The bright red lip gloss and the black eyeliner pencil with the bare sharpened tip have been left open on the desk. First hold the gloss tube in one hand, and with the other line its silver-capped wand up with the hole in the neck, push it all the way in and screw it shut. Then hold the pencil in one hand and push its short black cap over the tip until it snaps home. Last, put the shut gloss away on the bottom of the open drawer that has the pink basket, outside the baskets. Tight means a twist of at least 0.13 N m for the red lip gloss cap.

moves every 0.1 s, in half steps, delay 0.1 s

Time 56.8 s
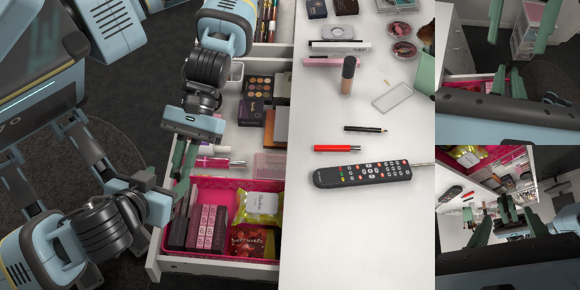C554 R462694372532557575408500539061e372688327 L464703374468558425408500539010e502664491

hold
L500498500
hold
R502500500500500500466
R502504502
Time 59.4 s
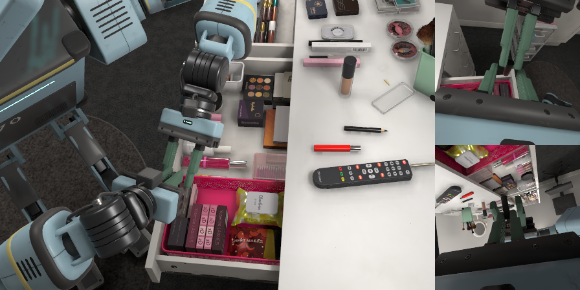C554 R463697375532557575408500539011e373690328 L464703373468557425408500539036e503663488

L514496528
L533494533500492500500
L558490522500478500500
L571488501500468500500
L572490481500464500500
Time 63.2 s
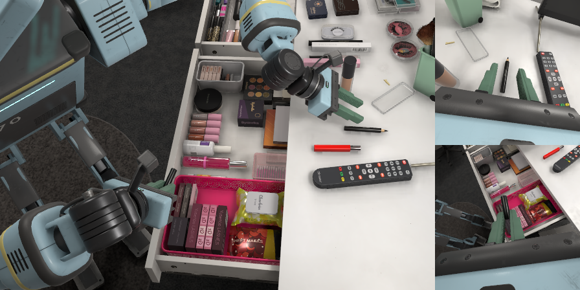C554 R460696367528571565592500460011e375690330 L564731431581558487484500401036e496675508

hold
hold
L508514497500500500490
L518526495
L525536494
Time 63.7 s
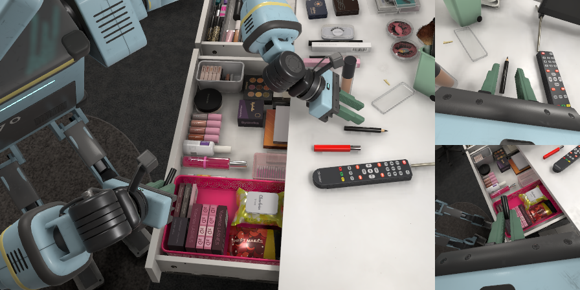C554 R460696367528571565592500460011e375690330 L565733430581558487484500401027e496675507

L525540492e510502474
L517540493e509508478
L510534497e508506483
L504528499
L500522500
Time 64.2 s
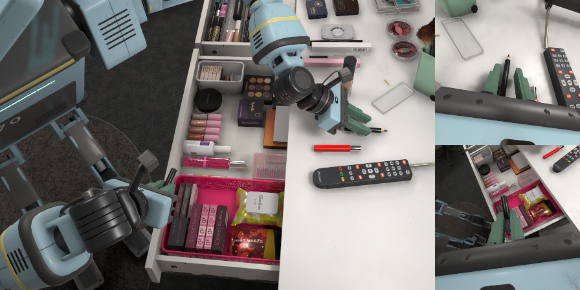C554 R460696367528571565592500460011e375690330 L570743429581557487484500401026e499675500

L498512500500502500500
L500504500
L500504500500500500474
hold
hold
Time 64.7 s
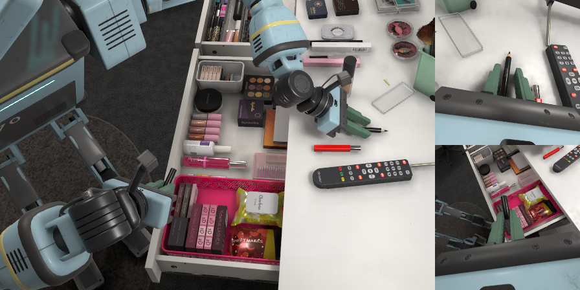C554 R460696367528571565592500460011e375690330 L570745429581557487484500401020e500676499

hold
hold
hold
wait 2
L496482501
L490456498500502502500
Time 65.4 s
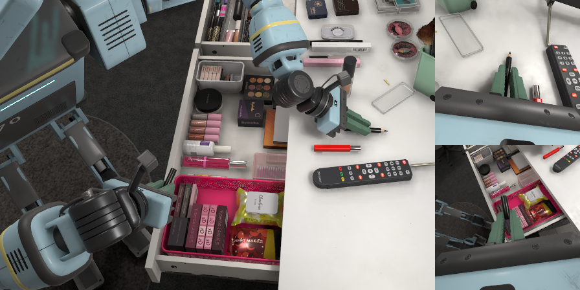C554 R460696367528571565592500460011e375690330 L569744429581557486483500401010e499676500

L473434480500512502500
L455428458502522502500
L440434440504530499500
L433448431504534501500
L428454426502538502500
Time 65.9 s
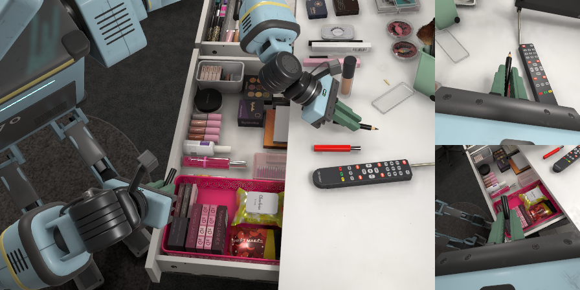C554 R460696367528571565592500460011e375690330 L558728419577558473466502406010e497674505

L428456424502540502500
L428456424504540501500
L428456426504538501500
L427456430505538503500
L427458434503538504500
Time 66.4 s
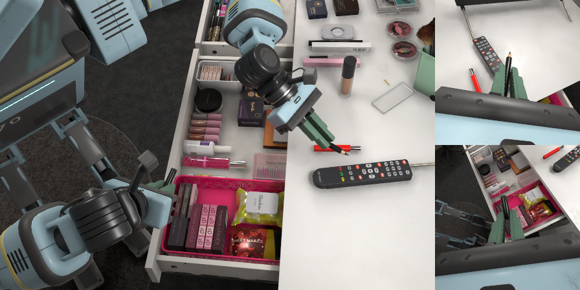C554 R460696367528571565592500460011e375690330 L538716399561561450435504424010e498671503

L428460440502538502500e508486483
L429460446504538501500e507488481
L428462454505538503500
L427462460503538504500
L428466468502538502500
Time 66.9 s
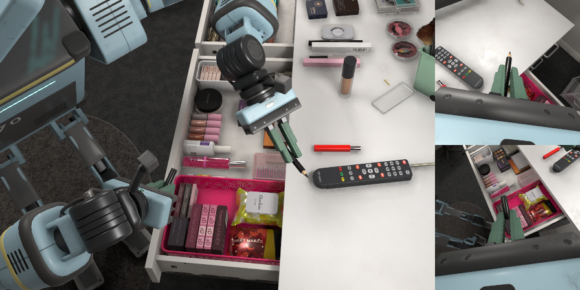C554 R460696367528571565592500460011e375690330 L517704383536565433410504456010e500666497

L430468476504538501500
L431470488504538501500
L433470498502538502500
L432472508503538504500
L432476518505538503500
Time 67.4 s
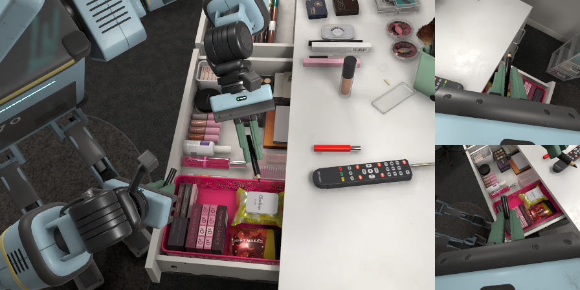C554 R460696367528571565592500460011e375690330 L498695380510567426401503490010e500663497

L436480530504538501500
L437482538504538501500
L435480540505538503500
L435480538504538501500
L439486525504534501500
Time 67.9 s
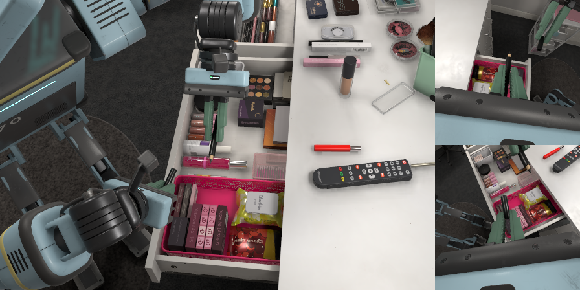C554 R460696367528571565592500460011e375690330 L482690388485569430402502522010e498665502

L447492508502528502500
L460498488502518502500
L474502478e512488470
L487504484500502502500e507496481
hold
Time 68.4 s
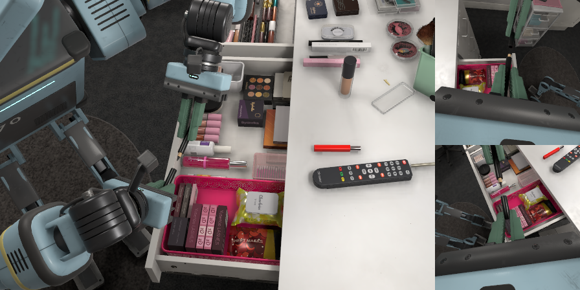C554 R460696367528571565592500460011e375690330 L470688388473571435408500539010e499662499

hold
hold
R501496508
R505492518
R508492523
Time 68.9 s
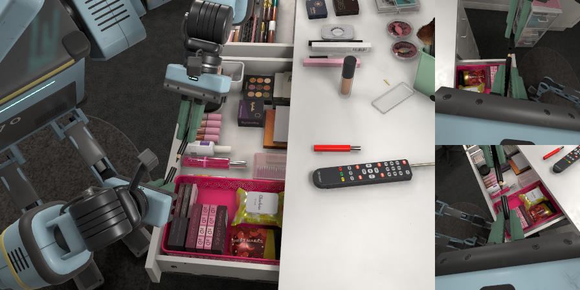C554 R460695368528571565592500460011e376690330 L470689387472570435408500539010e499662499

R507494521
R509496519
R509496519
R509496519
R507496519
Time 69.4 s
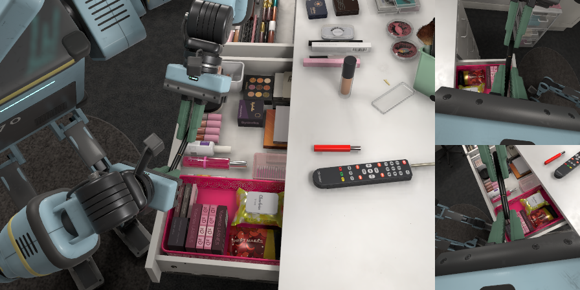C554 R463694374528571565592500460011e379688333 L470689388472571435408500539010e499662499

R508496523
R508496525
R508496525
R505496521 L494502489498500500500
R502498512
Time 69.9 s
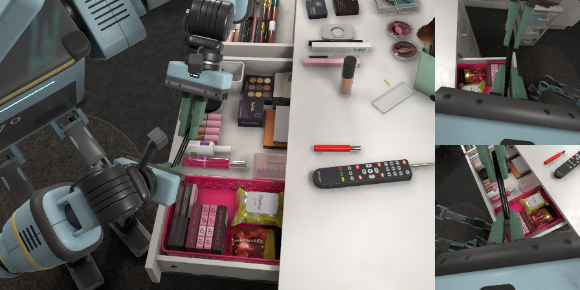C554 R463694375528572564591501459011e379688333 L471688389473571436408500539010e499662499

R496500503
R495502495
R495502493
R495502495
hold
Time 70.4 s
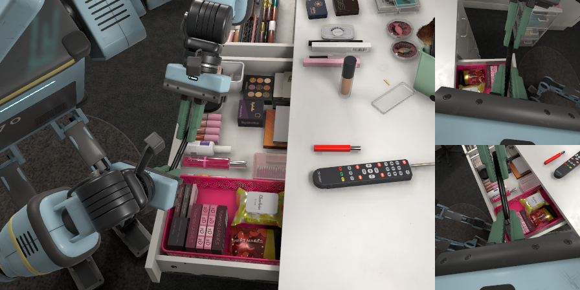C554 R462694373528571565592500460011e378688333 L470689387472571435408500539010e499662498

hold
hold
R498500498500500500525
hold
hold
hold
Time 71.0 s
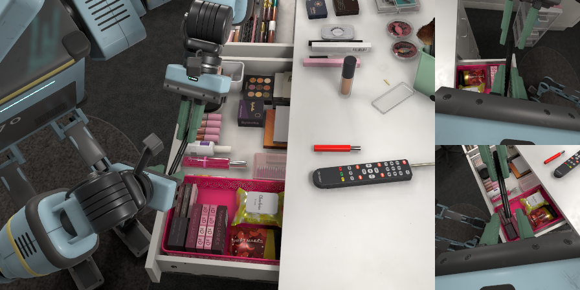C554 R462694373528571565592500460036e378689332 L470689387472571435408500539010e499662498

R497498490500498500514 L506498511
R490496473 L517494530
R481494454 L538490535498490500500
R473492439 L566490524498476498500
R472492437 L584494508498468498500
